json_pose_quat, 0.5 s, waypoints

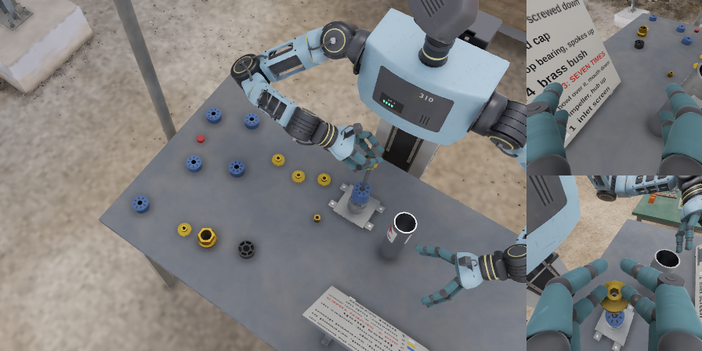R 260 -6 326, -37 78 -50, 91 43 0, 13, tips 19 -14 131, 19 14 131, -19 15 131, -19 -15 131. L 425 254 222, 48 -72 -50, -83 -56 0, 112, tips 19 66 131, 19 -66 131, -19 -66 131, -19 66 131. Base. Camera 923 154 1477, -35 -28 -89, -58 82 -3
{"right": {"position": [0.260, -0.006, 0.326], "rotation": [0.423, -0.465, -0.730, -0.267], "gripper": 0.013, "thumb": [0.019, -0.014, 0.131], "index": [0.019, 0.014, 0.131], "middle": [-0.019, 0.015, 0.131], "ring": [-0.019, -0.015, 0.131]}, "left": {"position": [0.425, 0.254, 0.222], "rotation": [0.235, 0.765, -0.406, 0.441], "gripper": 0.112, "thumb": [0.019, 0.066, 0.131], "index": [0.019, -0.066, 0.131], "middle": [-0.019, -0.066, 0.131], "ring": [-0.019, 0.066, 0.131]}, "base": [0.000, 0.000, 0.000]}

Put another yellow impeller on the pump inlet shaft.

{"right": {"position": [0.258, -0.002, 0.297], "rotation": [0.422, -0.467, -0.729, -0.268], "gripper": 0.012, "middle": [-0.019, 0.002, 0.126], "ring": [-0.019, -0.001, 0.126]}}
